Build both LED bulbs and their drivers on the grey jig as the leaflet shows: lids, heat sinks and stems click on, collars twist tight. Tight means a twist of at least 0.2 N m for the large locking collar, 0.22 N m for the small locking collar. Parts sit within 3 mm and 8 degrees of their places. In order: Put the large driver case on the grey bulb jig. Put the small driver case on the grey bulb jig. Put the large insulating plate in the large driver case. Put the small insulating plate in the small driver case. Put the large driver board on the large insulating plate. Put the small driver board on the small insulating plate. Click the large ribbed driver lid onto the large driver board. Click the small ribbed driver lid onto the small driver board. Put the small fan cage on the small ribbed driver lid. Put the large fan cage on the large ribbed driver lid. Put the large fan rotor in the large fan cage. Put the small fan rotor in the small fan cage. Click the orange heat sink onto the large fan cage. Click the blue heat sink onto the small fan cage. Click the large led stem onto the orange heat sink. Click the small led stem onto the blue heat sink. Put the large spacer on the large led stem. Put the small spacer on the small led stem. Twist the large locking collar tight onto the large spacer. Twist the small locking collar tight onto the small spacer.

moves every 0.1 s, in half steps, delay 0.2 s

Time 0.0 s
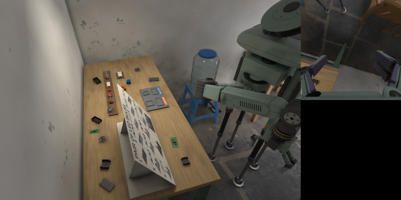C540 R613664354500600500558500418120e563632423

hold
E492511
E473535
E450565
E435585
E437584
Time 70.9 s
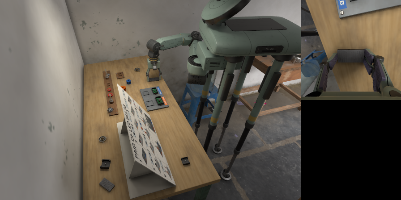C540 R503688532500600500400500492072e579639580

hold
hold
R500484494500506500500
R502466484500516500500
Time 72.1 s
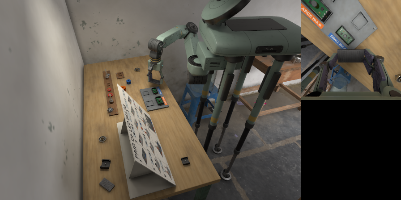C540 R507675504500600501415499552072e566621574

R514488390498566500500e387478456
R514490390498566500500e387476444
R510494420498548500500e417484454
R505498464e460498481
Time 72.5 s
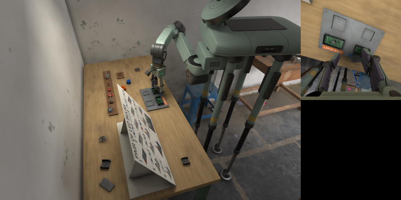C540 R510672481500600501449499586062e543616567

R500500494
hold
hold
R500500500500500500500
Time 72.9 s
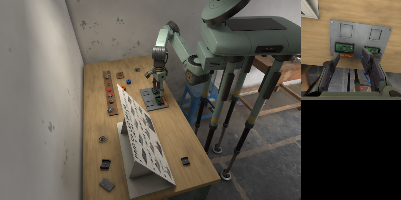C540 R511671474500600500462499593062e532614561

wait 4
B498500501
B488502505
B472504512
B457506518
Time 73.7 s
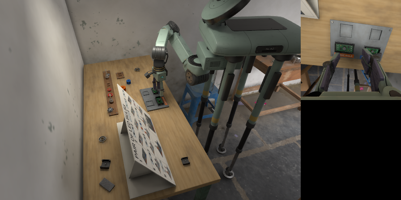C540 R511671474500600500462500593062e532614561

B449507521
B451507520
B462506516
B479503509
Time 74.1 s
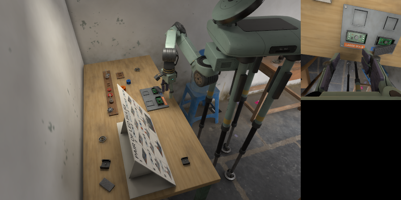C540 R524671468500600500459500591062e544614555

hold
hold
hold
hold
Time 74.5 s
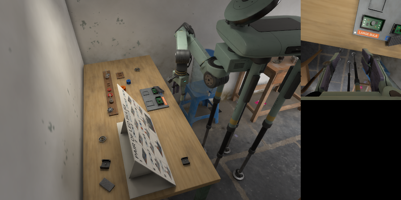C540 R539671463499600501455499589062e554614551

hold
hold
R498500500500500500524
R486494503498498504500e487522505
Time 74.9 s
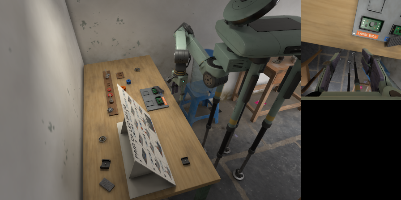C540 R538671463500600500456500590062e553614552

R467490507495494508500e479546514
R445494531493490513500e497566534
R430500558490488519500e537570556
R434504584488486525500e579574572
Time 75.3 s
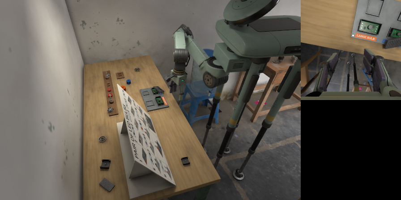C540 R535670463497600499454500589076e551618553

R442506603487486529500
R455510610489486529500
R463512609491486527500
R475514590494488522500
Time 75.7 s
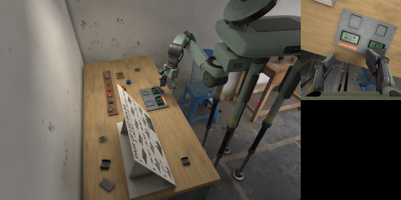C540 R522670479482598489446499584086e564635567

R484518567496492516500
R491520535
R493518511
R496512500
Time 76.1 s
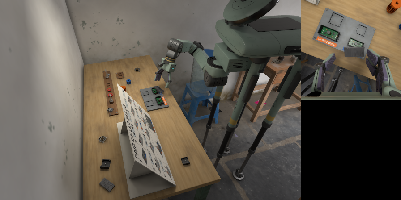C540 R516673496470594482440496580086e583656575

R498506498500500502500
hold
R500500500500500500500
hold
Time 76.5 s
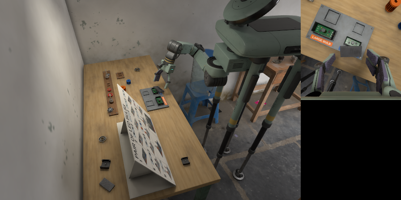C540 R515676499468593482439494579086e584659575

hold
hold
Re508486501
Re530456503
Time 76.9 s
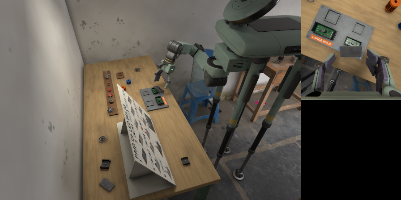C540 R515676499467593481439494579086e584659575

Re546428500
Re549418495
Re551416491
R500500500e551418487
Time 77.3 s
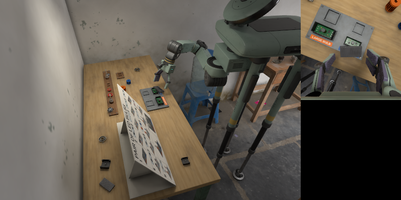C540 R515676499468593482439494579086e589651575

Re546420480
Re541422476
Re537426473
hold
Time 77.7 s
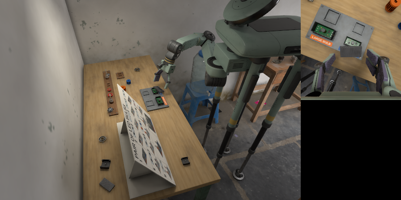C540 R515676499468593482439494579086e599634572

hold
hold
hold
R494514499494498499500
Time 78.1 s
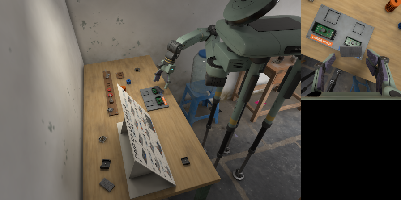C540 R515676499468593481439494579086e603624569

R488528497490496499500
R486532495e489516507
R491526493e490502501
R495518493500500500500e490498499
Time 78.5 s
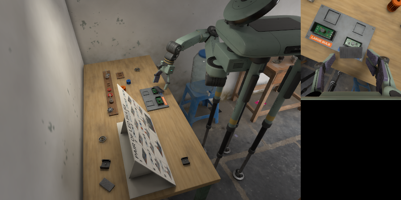C540 R514678499468592479438497578086e603627570

R496512498
R498506500
R498504500
hold
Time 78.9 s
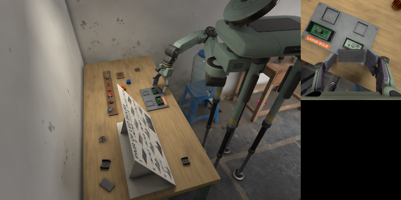C540 R512683498469592476437499578086e601628570

R500502500
R500500500500500500476
hold
R500500500
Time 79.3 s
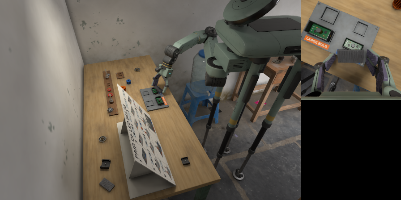C540 R512684497468592476437498578086e600628570

hold
hold
hold
hold
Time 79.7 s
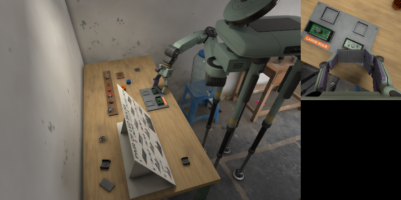C540 R512684497468592476437499578072e600628570

hold
hold
hold
Re496510504
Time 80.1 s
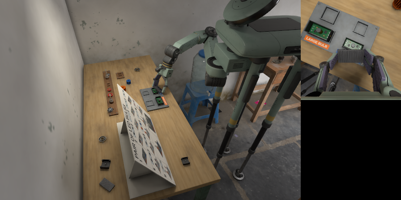C540 R512684497468592476437498578072e600628570

Re491528509
Re487544515
R500500500e483548514
R504490502e491534509
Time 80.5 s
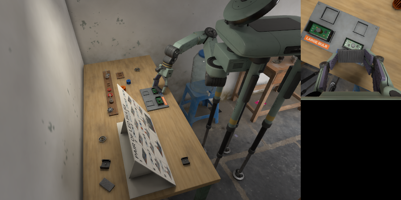C540 R512684498468592476437498578072e600630571

R508478505e502508500
R506464497501506494500
R504456480503514486500
R499456448508524477500e415414470
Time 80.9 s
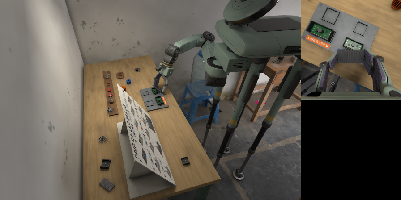C540 R513682498468592476437499578072e598637573

R494464417511532469500e362420457
R492472399515536465500e323440439
R490482393517536466500e313464422
R493492409517530473500e345484423
